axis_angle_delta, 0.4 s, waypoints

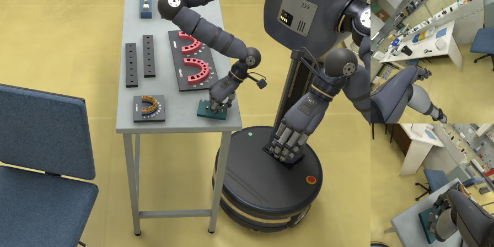R 368 -58 29, 0 0 -100, 97 -24 0, 0, tips 17 37 107, 19 54 108, 6 43 70, -10 41 62, -21 40 56. L 534 298 334, 0 0 -100, -100 0 0, 96, tips 15 12 123, 21 -106 124, 4 -106 125, -13 -107 122, -28 -104 102. Base. Camera 1223 611 1178, -47 -46 -75, -73 69 3

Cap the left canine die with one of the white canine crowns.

right position: 2.2 -3.0 5.5; rotation: 0.00 -0.02 1.00 5.4; gripper: 0.0; thumb: 0.0 0.2 -0.1; index: 0.0 -0.1 -0.1; middle: 0.0 0.0 0.0; ring: 0.0 0.0 0.1; little: 0.0 -0.1 0.1
left position: 0.0 0.0 0.0
base: 0.0 0.0 0.0
